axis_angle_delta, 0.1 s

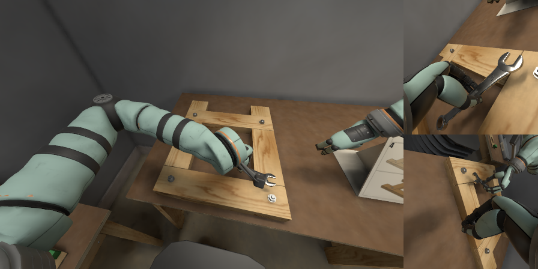R 467 -284 122, 31 -4 -95, -31 94 -14, 0, tips 12 35 104, 18 42 105, 3 41 105. L 404 -60 70, -6 -13 -99, -92 39 0, 13, tips 12 -25 104, 18 -50 106, 3 -51 105. Base. Camera 172 16 460, 66 16 -74, 19 -98 -4

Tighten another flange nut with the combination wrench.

right position: 0.0 0.0 0.0; gripper: 0.0; thumb: 0.0 0.3 -0.1; index: 0.0 -0.2 -0.1; middle: 0.0 -0.1 0.0
left position: 0.0 0.0 2.0; rotation: 0.91 -0.40 0.00 5.6; gripper: 0.0; thumb: 0.2 -1.4 -0.4; index: -0.1 1.0 -0.3; middle: 0.0 0.4 -0.2
